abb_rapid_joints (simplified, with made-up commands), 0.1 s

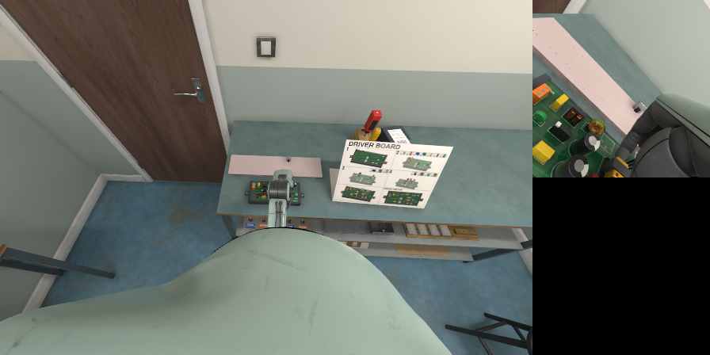R joints -8 -2 105 -8 -63 -4, 577 53 58, 9 -17 -98, 98 17 6, 13, tips 20 34 148, 20 78 150, 9 54 75, -13 51 67. Torso joints 752. Base. Camera 98 16 899, 52 12 -84, 23 -97 0
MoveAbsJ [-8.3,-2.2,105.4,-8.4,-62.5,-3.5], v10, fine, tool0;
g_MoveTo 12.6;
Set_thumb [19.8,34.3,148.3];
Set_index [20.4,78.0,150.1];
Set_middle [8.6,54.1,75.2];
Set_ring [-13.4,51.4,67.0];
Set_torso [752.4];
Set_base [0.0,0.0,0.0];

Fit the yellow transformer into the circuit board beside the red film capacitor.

g_MoveTo 13.4;
Set_thumb [19.9,33.9,148.0];
Set_index [20.5,78.3,149.8];
Set_middle [8.5,53.7,76.0];
Set_ring [-13.3,50.5,67.5];
